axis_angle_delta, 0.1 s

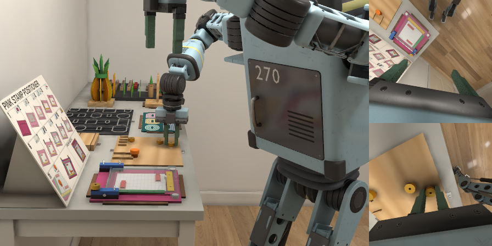R 132 -473 844, -1 0 -100, -77 63 0, 24. L 430 -43 1228, 0 0 -100, 0 100 0, 110. Base. Camera 978 879 1325, -54 -81 -25, -84 55 4

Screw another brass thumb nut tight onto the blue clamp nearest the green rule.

right position: 0.0 0.0 0.3; rotation: -0.48 -0.52 -0.71 0.1; gripper: 1.8
left position: 0.0 0.0 0.0
base: 0.0 0.0 0.0
